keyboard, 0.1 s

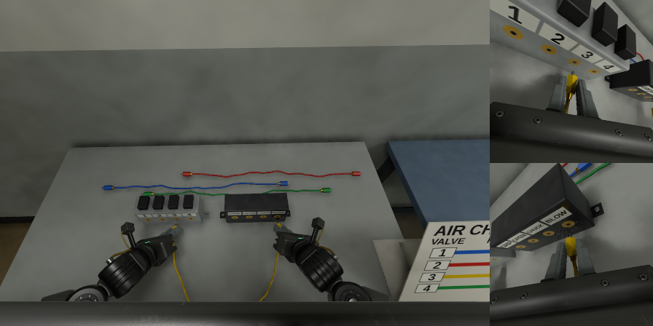R 110 728 258, -31 66 69, 91 40 3, 16. L -222 728 251, 27 65 71, 91 -41 3, 16. Base. Head 0 55. Camera 787, 0 82 57, 100 0 0

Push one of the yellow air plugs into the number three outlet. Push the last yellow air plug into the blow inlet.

R> w6 x16 L> w5 x16
